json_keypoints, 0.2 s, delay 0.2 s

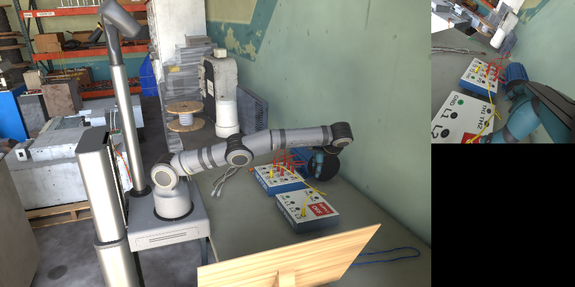R 579 -78 212, -16 7 -99, 38 93 0, 48, tips 13 -2 104, 12 81 104, 6 36 62. Base. Camera 38 -935 764, 19 89 -41, 97 -23 -6
{"arm": {"points": [598.4, -85.8, 330.0, 566.4, -109.5, 211.8, 592.1, -46.5, 211.8], "thumb": [12.8, -2.0, 103.7], "index": [12.3, 80.7, 104.3], "middle": [5.7, 36.4, 61.8]}, "base": [0.0, 0.0, 0.000]}

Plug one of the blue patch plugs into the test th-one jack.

{"arm": {"points": [598.2, -86.7, 329.9, 566.2, -110.6, 211.7, 592.0, -47.4, 211.7], "thumb": [12.9, -2.1, 103.7], "index": [13.0, 80.7, 104.9], "middle": [5.7, 37.2, 61.1]}, "base": [1.1, -63.4, 0.000]}
